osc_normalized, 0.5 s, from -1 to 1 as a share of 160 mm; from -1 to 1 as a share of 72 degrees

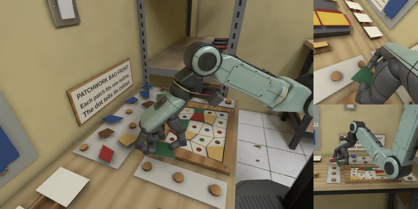R 601 76 29, -10 6 -99, 98 16 -9, 23, tips 22 26 130, 23 84 130, 8 54 76, -13 50 68. Base. Camera 606 403 384, 2 -85 -53, -100 1 -4

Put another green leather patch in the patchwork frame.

[-0.500, -0.270, -0.029, -0.004, -0.003, 0.515, 0.86, 0.000, 0.000, 0.000, 0.000, 0.000, 0.000, 0.000, 0.000, 0.000, 0.000, 0.000, 0.000, 0.000, 0.000, 0.000]
